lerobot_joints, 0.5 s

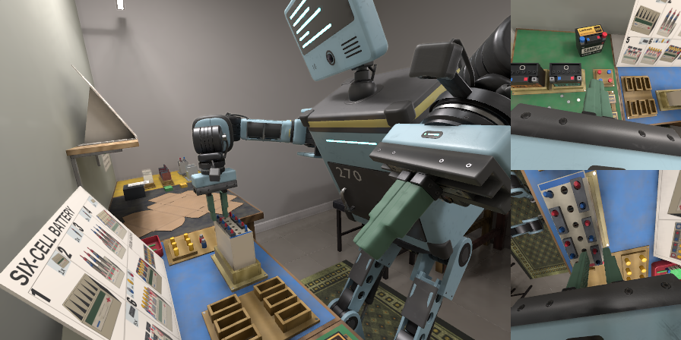R joints 127 33 -97 100 -81 87 -24, 506 -141 150, 0 0 -100, 100 0 0, 23. L joints 142 82 -95 128 80 -66 36, 496 342 284, 69 -17 -70, -24 -97 0, 0. Torso joints 407. Base. Camera 674 485 408, -41 -88 -22, -89 44 -10
{"right_j1.pos": 127.5, "right_j2.pos": 33.1, "right_j3.pos": -97.4, "right_j4.pos": 99.8, "right_j5.pos": -81.3, "right_j6.pos": 87.2, "right_j7.pos": -24.2, "right_grip.pos": 21, "left_j1.pos": 142.3, "left_j2.pos": 82.3, "left_j3.pos": -94.8, "left_j4.pos": 128.2, "left_j5.pos": 80.2, "left_j6.pos": -66.0, "left_j7.pos": 36.2, "left_grip.pos": 0, "t1.pos": 406.5, "forward.pos": 0.0, "left.pos": 0.0, "turn_left.pos": 0.0}

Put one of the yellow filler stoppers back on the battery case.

{"right_j1.pos": 126.7, "right_j2.pos": 37.6, "right_j3.pos": -96.8, "right_j4.pos": 88.7, "right_j5.pos": -82.1, "right_j6.pos": 89.8, "right_j7.pos": -39.5, "right_grip.pos": 21, "left_j1.pos": 142.3, "left_j2.pos": 82.3, "left_j3.pos": -94.8, "left_j4.pos": 128.2, "left_j5.pos": 80.2, "left_j6.pos": -66.0, "left_j7.pos": 36.1, "left_grip.pos": 0, "t1.pos": 406.6, "forward.pos": 0.1, "left.pos": 0.1, "turn_left.pos": 0.0}
